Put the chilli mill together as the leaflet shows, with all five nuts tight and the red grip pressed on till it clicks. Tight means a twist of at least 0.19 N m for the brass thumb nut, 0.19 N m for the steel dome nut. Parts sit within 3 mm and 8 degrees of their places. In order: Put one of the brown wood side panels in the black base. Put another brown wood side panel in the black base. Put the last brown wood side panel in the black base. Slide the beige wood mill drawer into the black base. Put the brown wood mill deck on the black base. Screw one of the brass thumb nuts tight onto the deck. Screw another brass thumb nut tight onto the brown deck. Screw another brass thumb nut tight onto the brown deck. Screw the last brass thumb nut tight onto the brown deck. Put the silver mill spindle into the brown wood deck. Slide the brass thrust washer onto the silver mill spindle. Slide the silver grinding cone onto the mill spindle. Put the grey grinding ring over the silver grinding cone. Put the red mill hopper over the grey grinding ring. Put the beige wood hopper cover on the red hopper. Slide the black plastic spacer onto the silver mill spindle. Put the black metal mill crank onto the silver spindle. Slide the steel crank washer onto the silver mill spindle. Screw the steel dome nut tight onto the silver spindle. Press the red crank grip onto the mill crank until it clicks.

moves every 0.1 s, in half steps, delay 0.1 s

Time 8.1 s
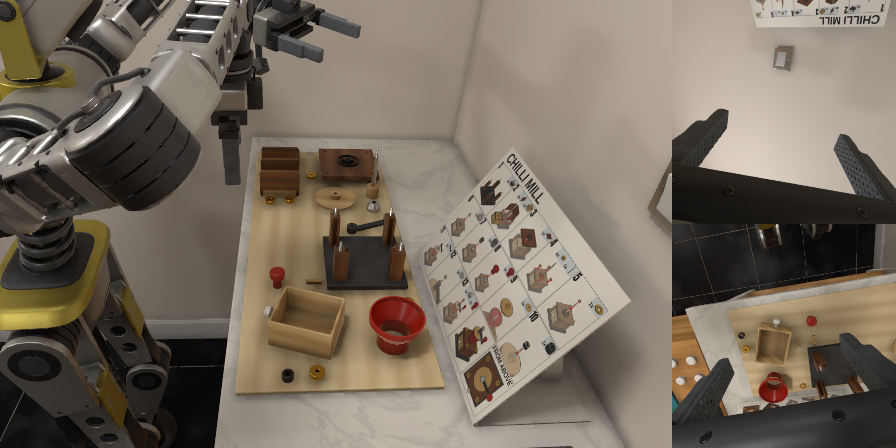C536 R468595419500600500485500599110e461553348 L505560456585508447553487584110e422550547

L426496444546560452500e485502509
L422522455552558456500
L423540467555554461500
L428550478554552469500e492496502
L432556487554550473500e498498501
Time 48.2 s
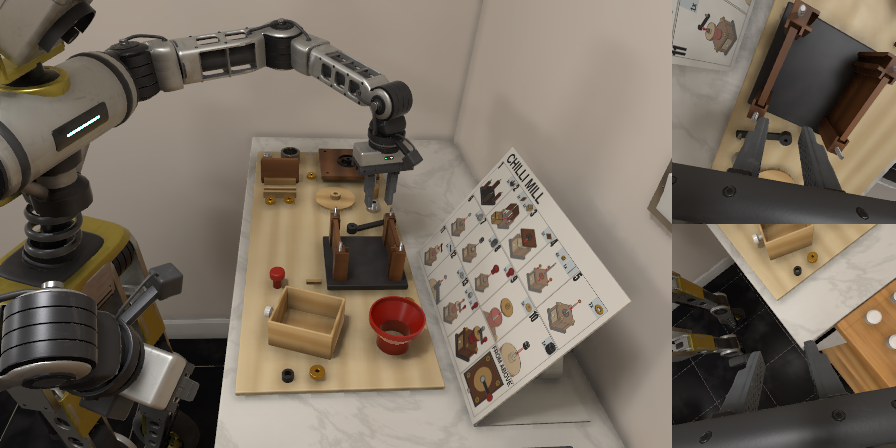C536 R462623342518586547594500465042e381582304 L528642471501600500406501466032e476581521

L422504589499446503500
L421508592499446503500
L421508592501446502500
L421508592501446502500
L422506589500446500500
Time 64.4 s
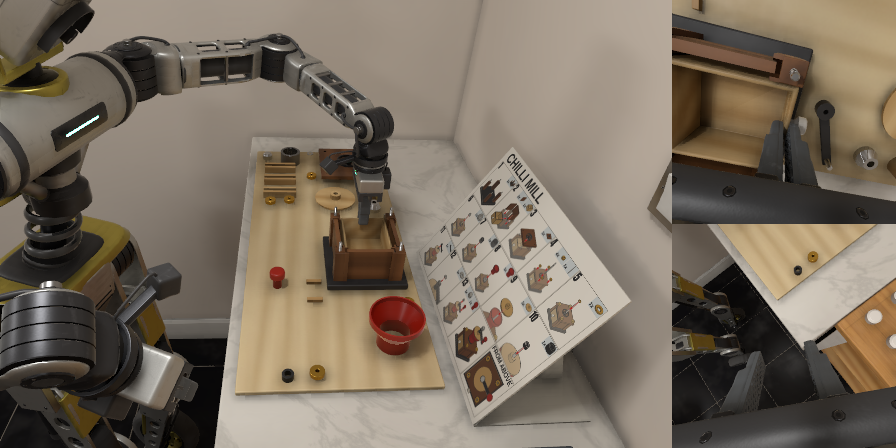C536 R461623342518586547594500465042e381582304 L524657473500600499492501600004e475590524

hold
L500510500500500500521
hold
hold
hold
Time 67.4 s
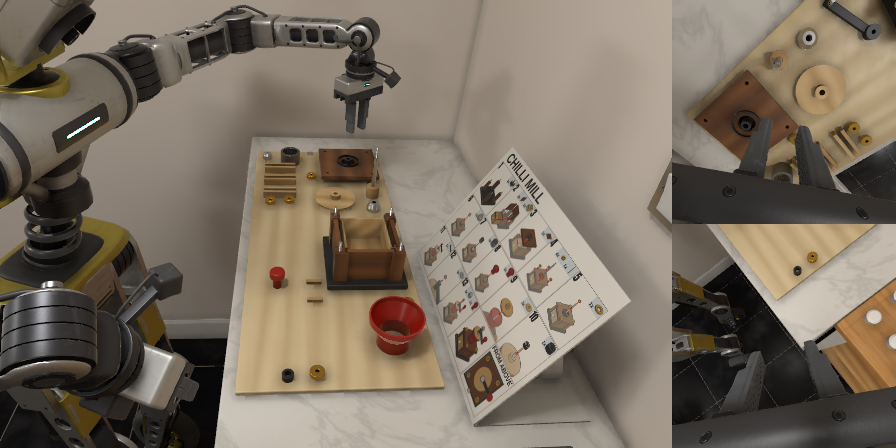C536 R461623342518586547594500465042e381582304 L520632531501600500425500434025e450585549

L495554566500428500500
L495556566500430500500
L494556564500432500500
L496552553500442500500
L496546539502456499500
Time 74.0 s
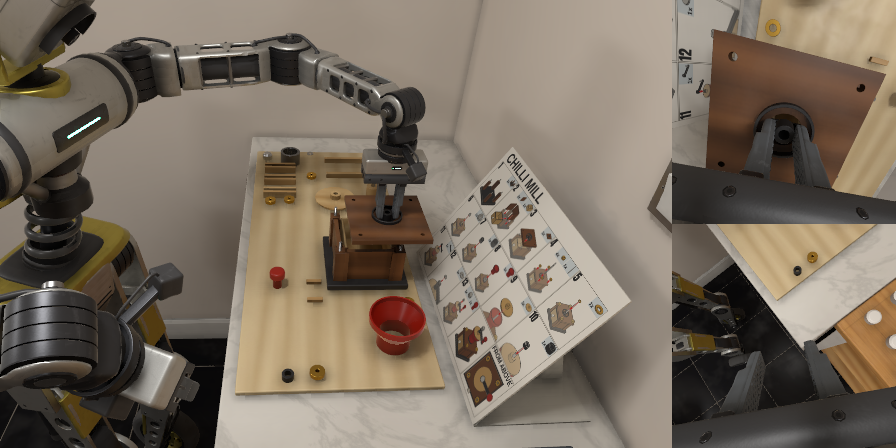C536 R462623342518586547594500465042e381582304 L532640455500600499400500491019e482585507

L468504506e491494524
L480508505
L492514502
L496518502
L500518500
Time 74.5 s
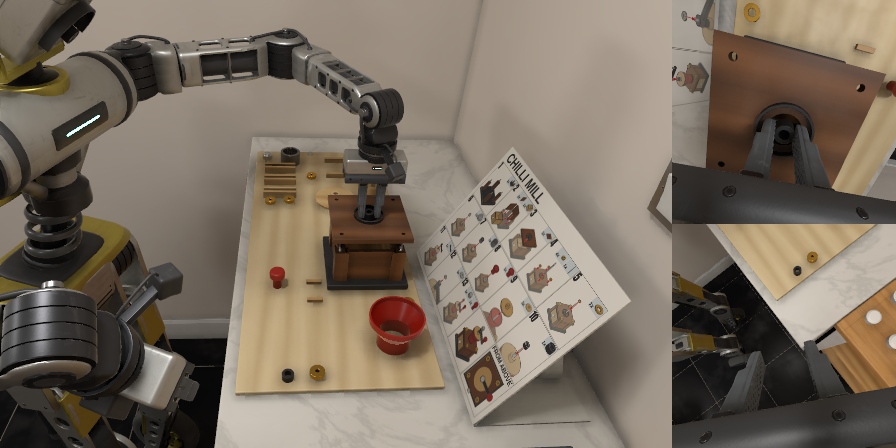C536 R462623342518586547594500465042e381582304 L524642457500600499400500491019e480585514

L500520500
L500522500
L500518500
L502512499
L502506499
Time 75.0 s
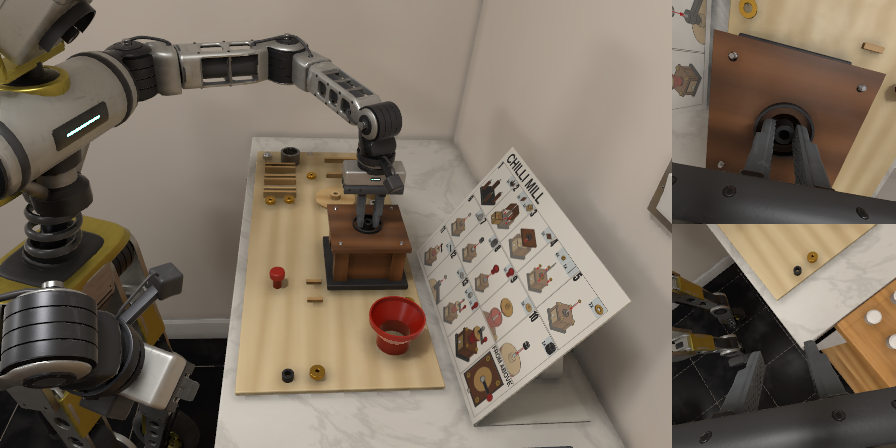C536 R462623342518587547594500465042e381582304 L524648457500600499400499491019e480587513

hold
hold
L500500500500500500510
L500500500500500500506
hold
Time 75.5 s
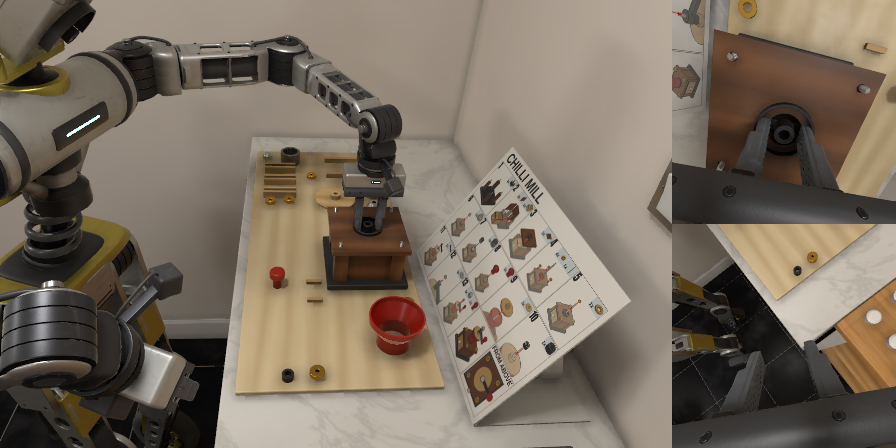C536 R461623342518586547594500465042e381582304 L525649457500600499400499491029e480588513

hold
hold
hold
L499490503
L498480505500496500500
L494474516500484500500
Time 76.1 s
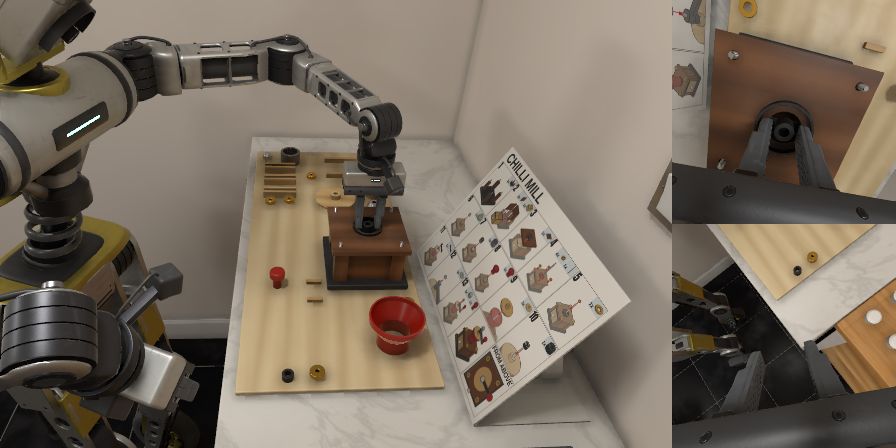C536 R462623342518586547594500465042e381582304 L525648457500600499400500491025e480588513

L488472532500470500500
L481476555500454500500
L475486569500440500500
L471496580500430500500
L470502582500426500500
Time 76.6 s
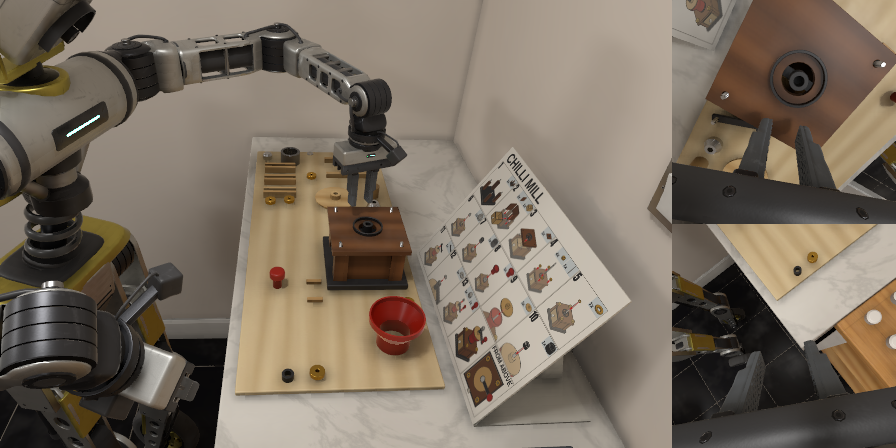C536 R461623342518586547594500465042e381582304 L520642470500600499412500452025e475585524

L469510585500424500500
L469516585501424502500
L469518585501424502500
L471520584501426502500
L471520584500426500500
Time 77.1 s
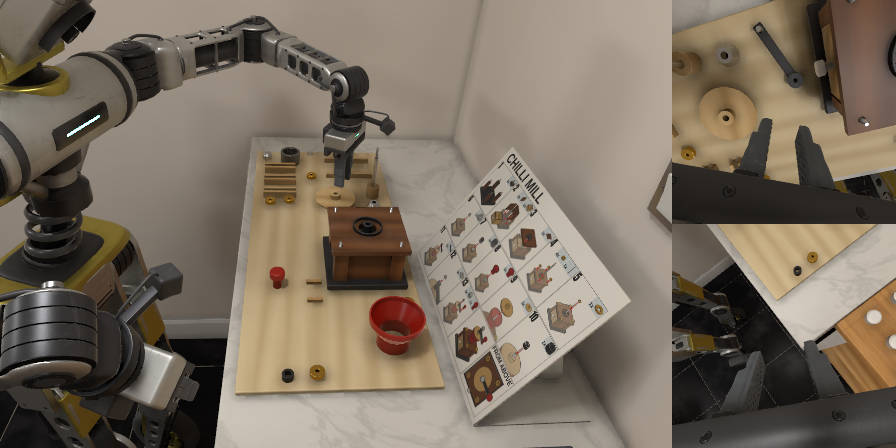C536 R462623342518586547594500465042e381582304 L511645494500600500466500406025e460587542

L469522585500424500500
L469522585500424500500
L470520582500426500500
L468520583501426502500
L469520585501426502500
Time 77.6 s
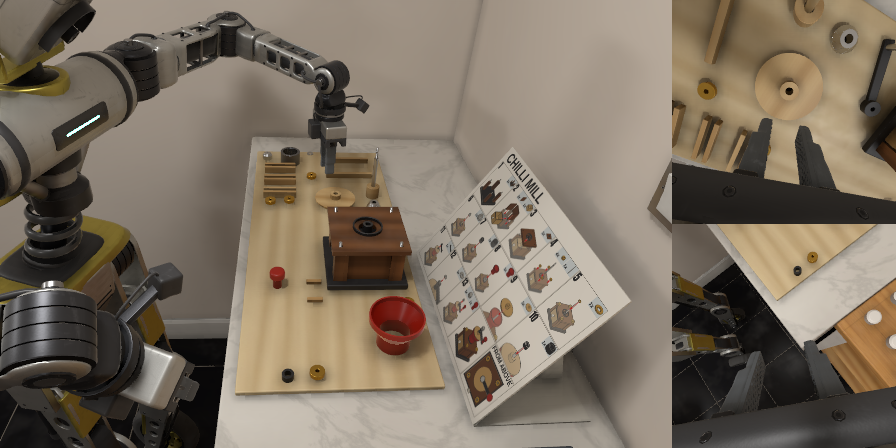C536 R461623342518586547594500465042e381582304 L503651517501600500537499407025e443588553

L471522584500426500500
L471524580500428500500
L474524567500440500500e459502510
L480524551500454500500e472506506
L488520532501470502500
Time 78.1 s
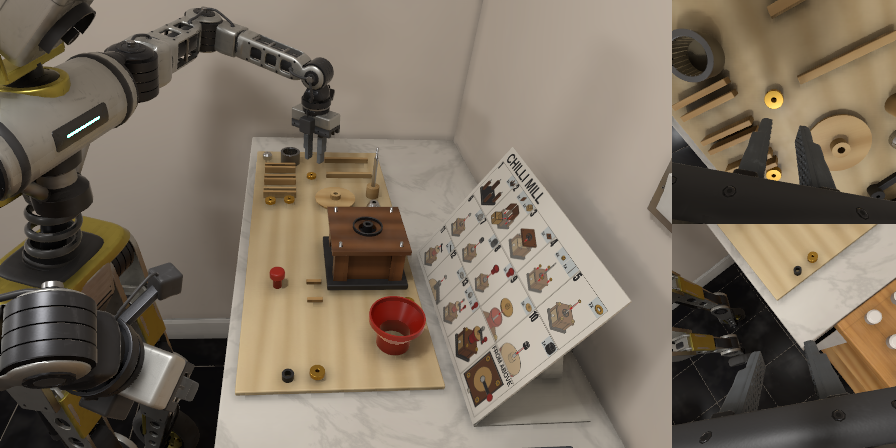C536 R461623342518587547594500465042e381582304 L495658538500600500585499447025e428588558

L495514518500484500500
L499508507
hold
hold
L500500500501500502516
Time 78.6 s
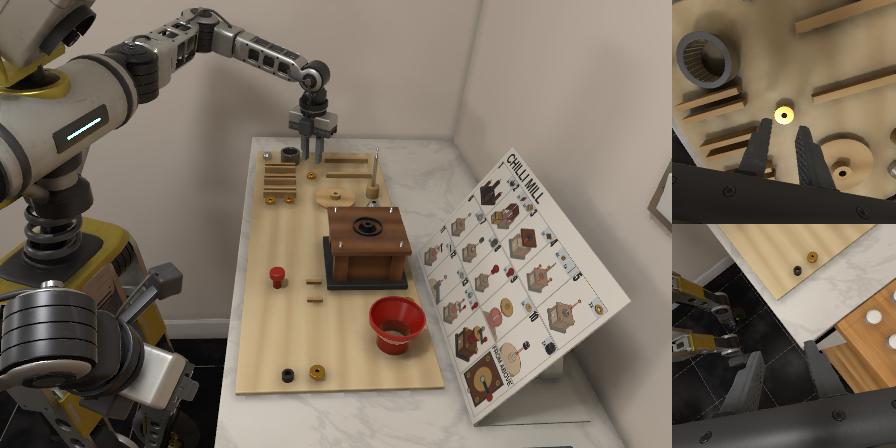C536 R461623342518586547594500465042e381582304 L494660541500600500590499457025e426588558

hold
hold
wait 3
L499508498
L501516497
L501530497
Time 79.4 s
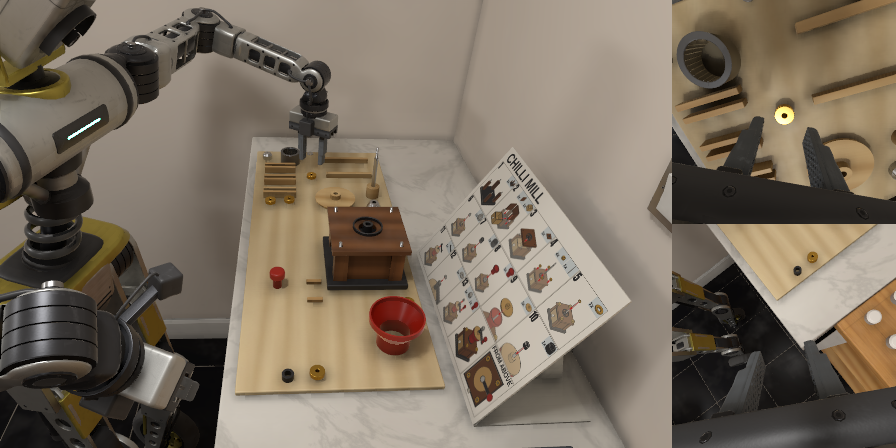C536 R461623342518587547594500465042e381582304 L494661541500600500590500457041e427588558

L500542500
L500542500
L500536500
L500524500
L500512500
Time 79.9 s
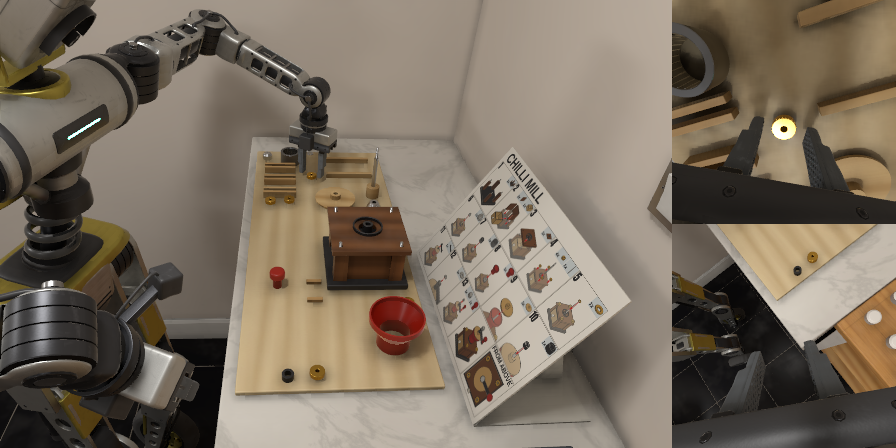C536 R461623342518587547594500465042e381582304 L494671541499600500590500457041e430589558

L500504500
hold
hold
L500500500500500500460
L500500500500500500460
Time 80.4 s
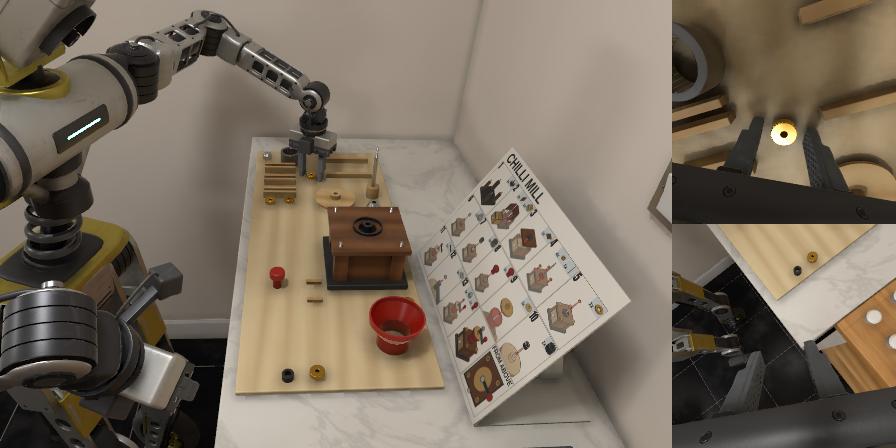C536 R461623342518587547594500465042e381582304 L494672541500600500590500457041e430589557

L500500500500500500469
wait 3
L502492499
L504482494
L511470482500496500500
L522460466500490500500
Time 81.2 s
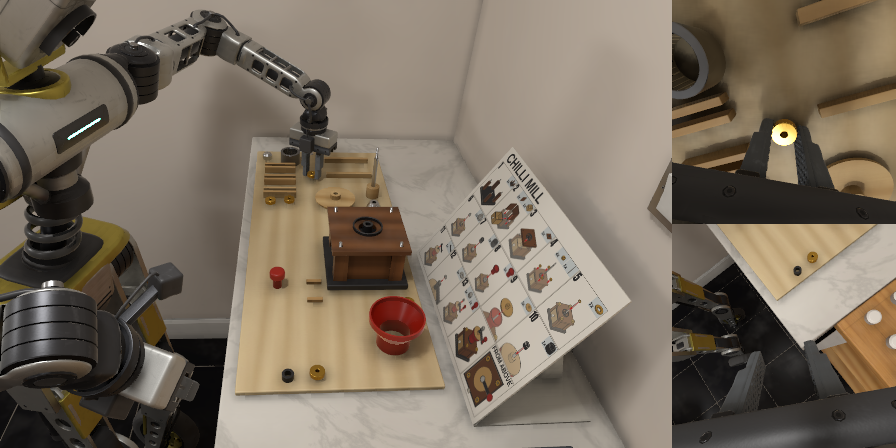C536 R461623342518587547594500465042e381582304 L495671540500600500590500457023e430589557

L537452441500484500500
L550448422500478500500
L558450411500476500500
L560452406500474500500
L561452403500474500500
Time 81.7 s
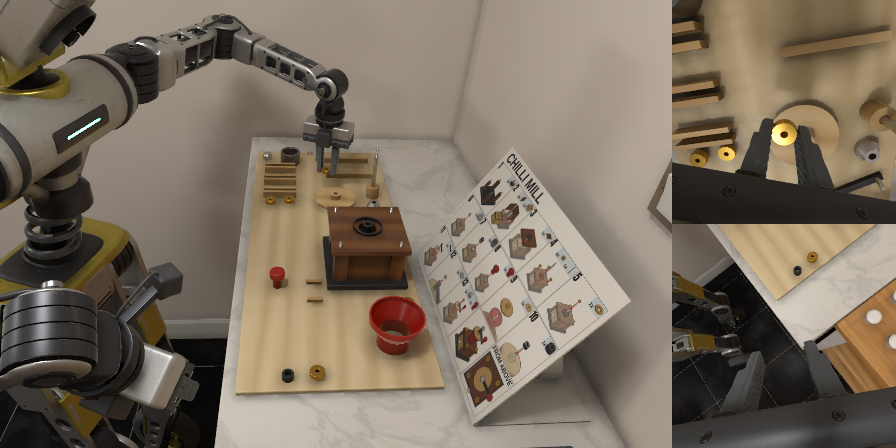C536 R461623342518587547594500465042e381582304 L505658523500600500596500473023e441590554

L563452403500474500500
L563454403500474500500e584492439
L561454403500474500500e579486433
L561452403500474500500e576486425
L560454406500474500500e568486418
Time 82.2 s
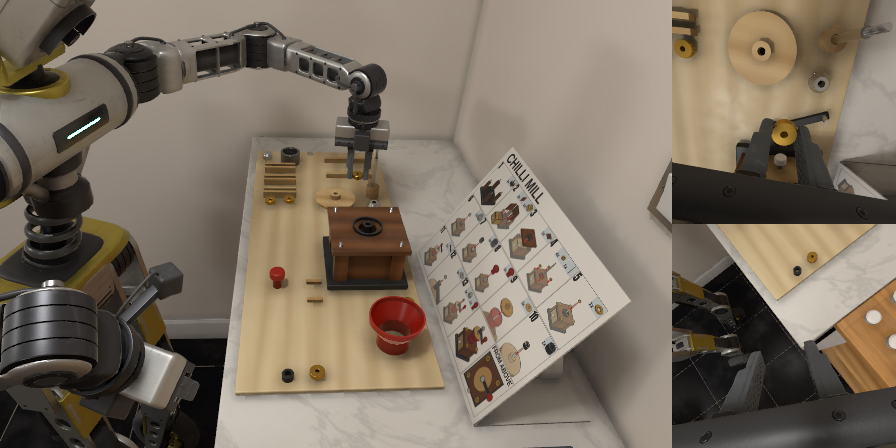C536 R462623342518587547594500465042e381582304 L522645496499600500600501498023e464589538

L556462412499476498500e561486417
L550472422499480498500e546488424
L536488444499484498500e532490441
L523500463499490498500e518498463
L512508483
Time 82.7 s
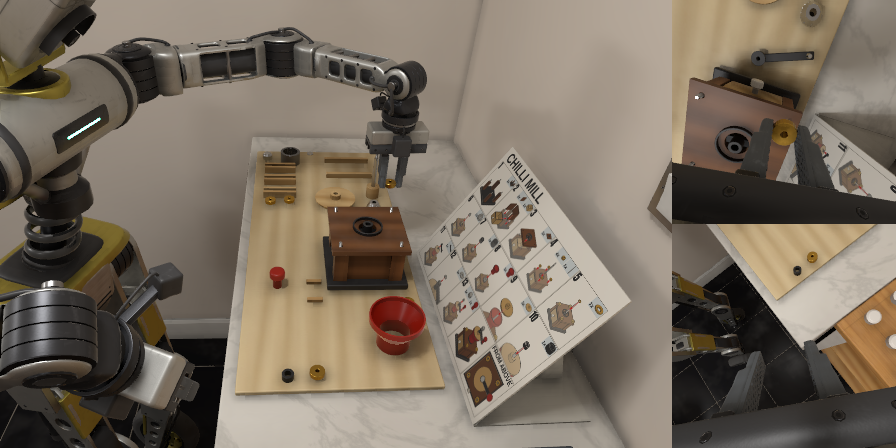C536 R462623342518587547594500465042e381583304 L536636474499600500598501519023e479586517

L505512496500498500500
hold
hold
L498500501
hold
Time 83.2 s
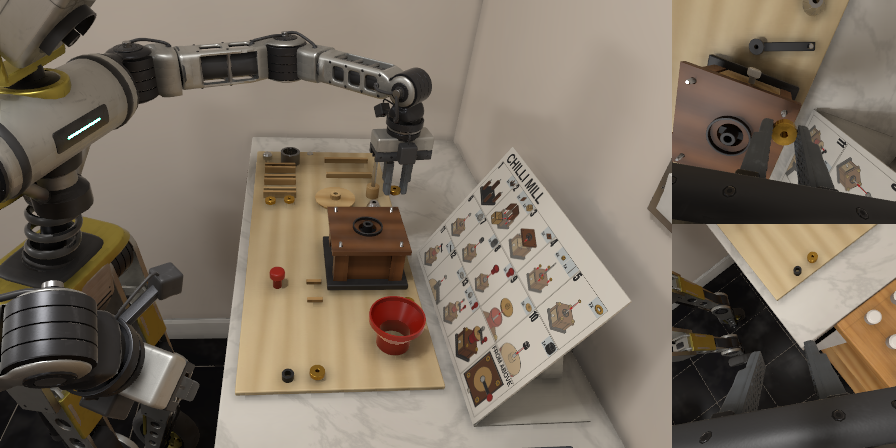C536 R462623342518587547594500465042e381582304 L538638472500600500598500521023e480587514

L500502500
L500506500
L500514500
L500524500
L500532500
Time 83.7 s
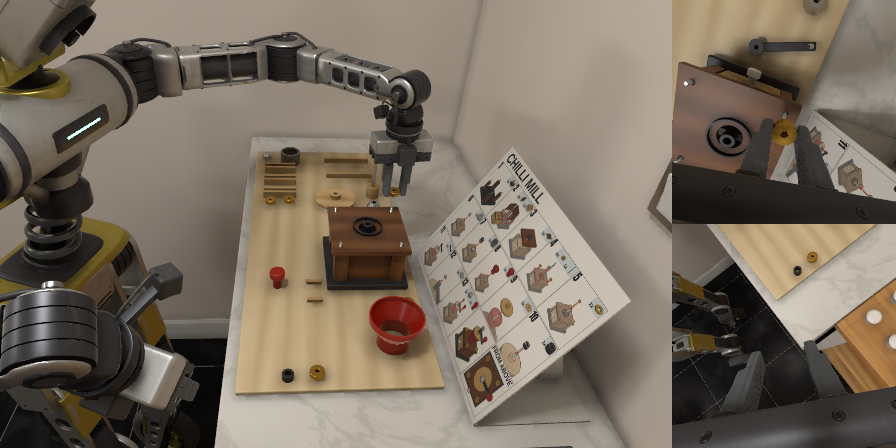C536 R461623342518586547594500465042e381582304 L538639472500600500598500521023e480587515

L498530501
L500524500
L500518500
L500514500
L500510500
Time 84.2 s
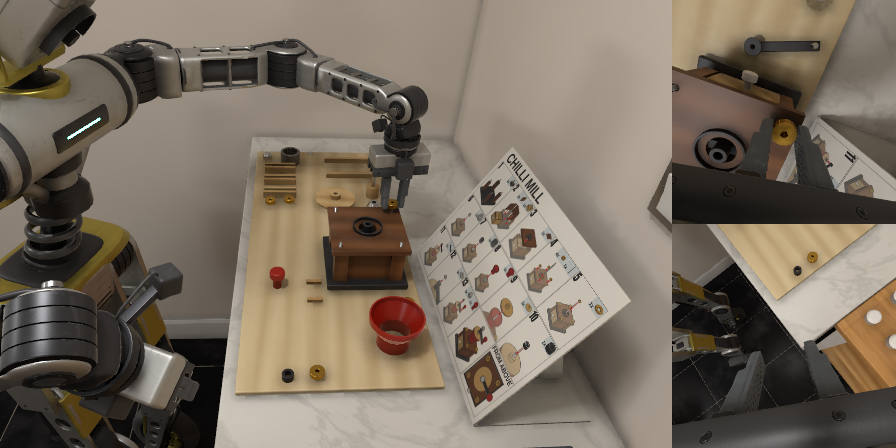C536 R461623342518587547594500465042e381582304 L538646472500600500598500521023e480591515

L500506500500508500500
L498502501500546500500
L498502501500586500500
L498502501503602501500
L498502501502606499500
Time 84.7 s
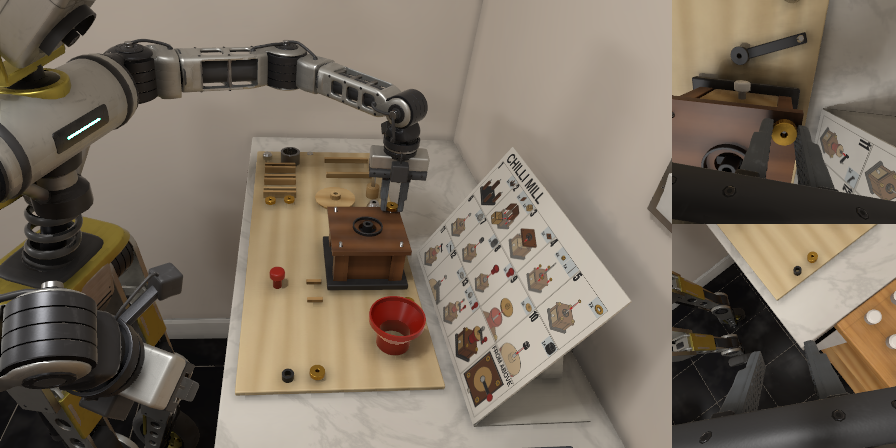C536 R461623342518586547594500465042e381582304 L538648472500600499599500487023e480591515

L498502501500608500500
L500502500501608502500
L500502500501606502500
L500502500500606500500
L500502500500606500500
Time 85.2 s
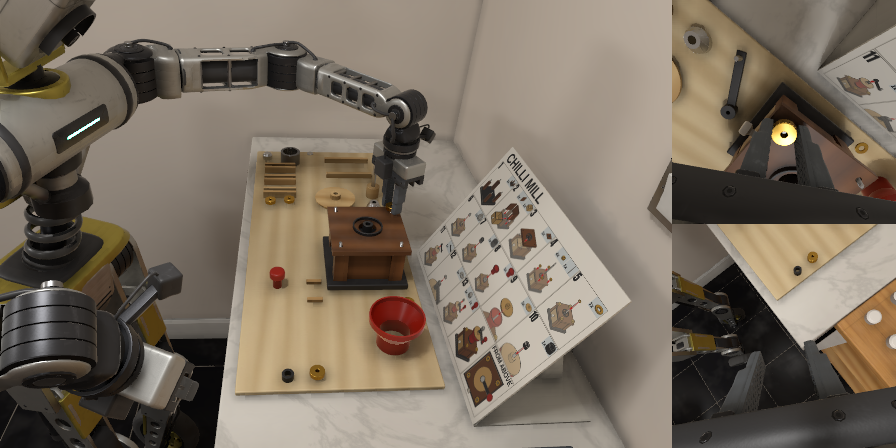C536 R461623342518586547594500465042e381582304 L538648472500600500542500409023e480591514

L500502500500606500500
L500502500500608500500
L500502500500608500500
L500502500500606500500e502496499
L500502500500606500500
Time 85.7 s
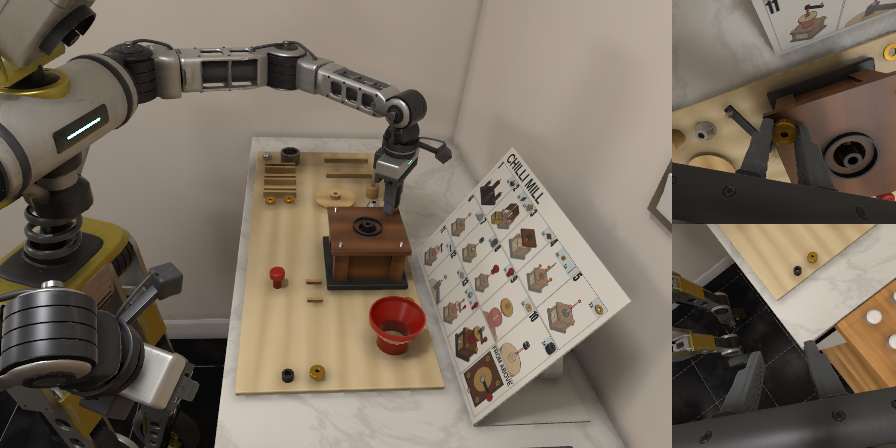C536 R461623342518587547594500465042e381582304 L538648472500600500445500417023e480592515

L500502500500608500500
L499502498500608500500
L499502498500606500500
L499502498500606500500
L499502498500608500500
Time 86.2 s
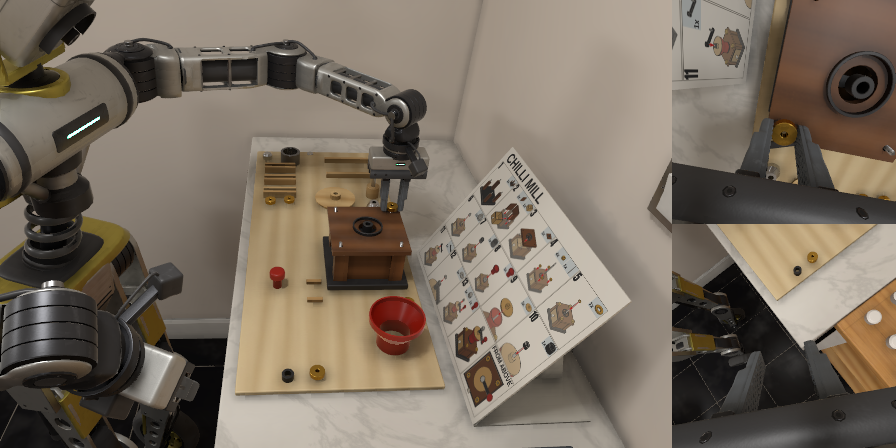C536 R462623342518587547594500465042e381582304 L538648472501600500400501503023e479591515

L499502498500608500500
L499502498500606500500
L499502498500606500500
L499502498500608500500
L497502499500608500500
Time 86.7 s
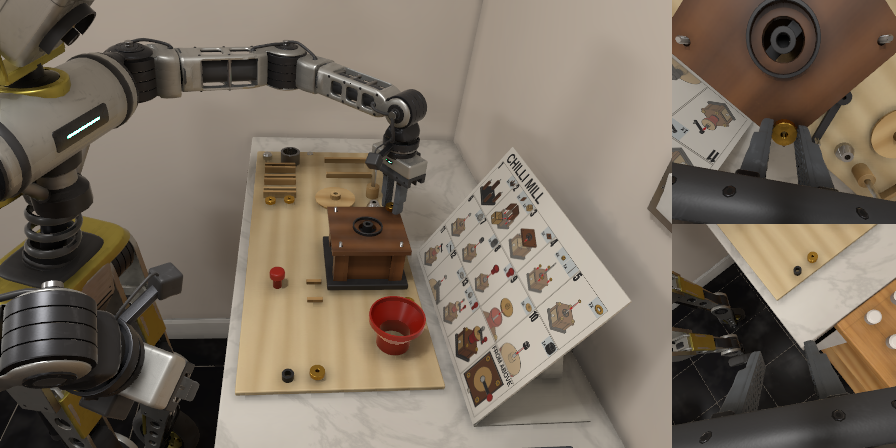C536 R461623342518587547594500465042e381582304 L538648472501600500441501581023e479591515

L497502499500606500500
L497502499500600500500e502496499
L497502499501562502500
L497502499501522502500
hold
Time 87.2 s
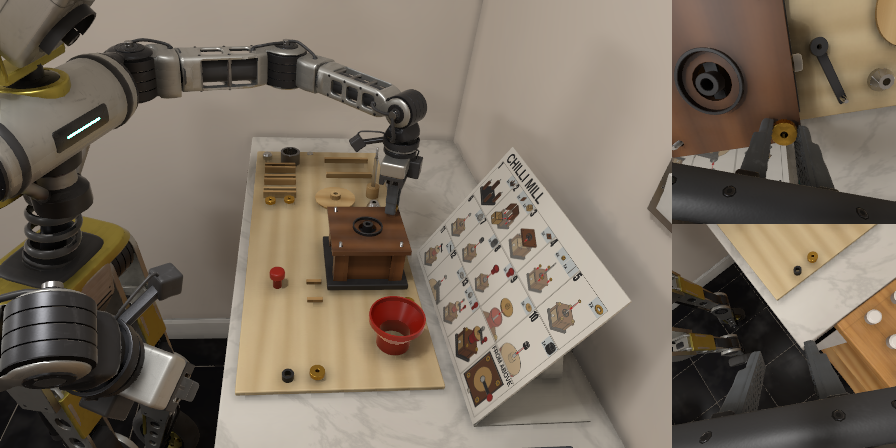C536 R461623342518587547594500465042e381582304 L538648472500600499534501594023e480591515

hold
L498502501500498500510
hold
hold
hold
hold
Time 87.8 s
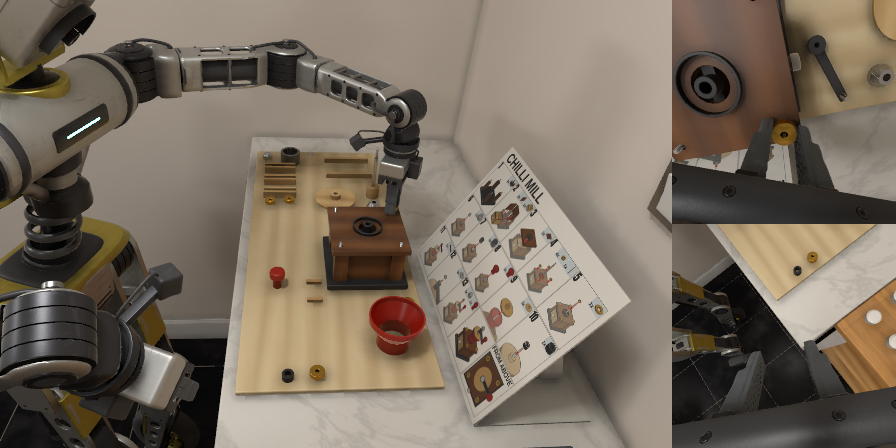C536 R461623342518586547594500465042e381582304 L538648472501600499535501594023e479591515

hold
hold
hold
L500500500500492500500
L500500500500456500500
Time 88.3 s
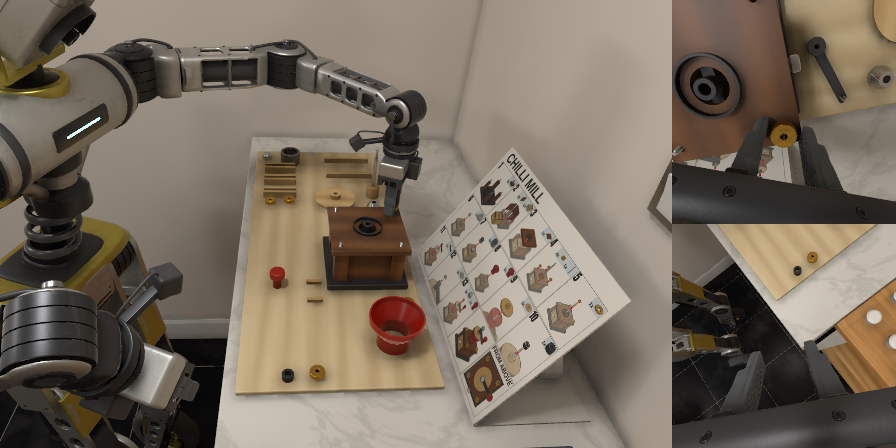C536 R461623342518587547594500465042e381582304 L538648472500600499535501594033e479591515

L500500500500418500500
L500500500500400500500
L500500500500396500500
L500500500499394503500
L499500498498394501500
